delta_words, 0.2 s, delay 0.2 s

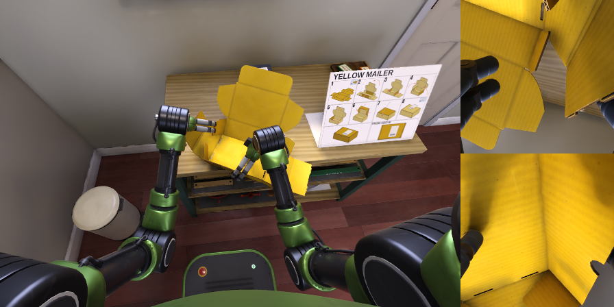R 45 722 376, -40 91 -14, -37 -30 -88, 101, tips 0 -60 146, 12 58 147, -12 58 147. L -100 630 496, 50 74 46, -86 35 37, 79, tips 0 54 146, 12 -42 147, -12 -42 147. Base. Head -5 59. Camera 759, 0 86 51, 100 0 0

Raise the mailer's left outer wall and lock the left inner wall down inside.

R down 4 near 2 tipnear 1 ccw 1 open 1t500499500i500499500m500500500 L left 16 down 8 away 6 tipaway 1 ccw 1 tipleft 3 close 16t500502500i500519500m500519500 B500500500
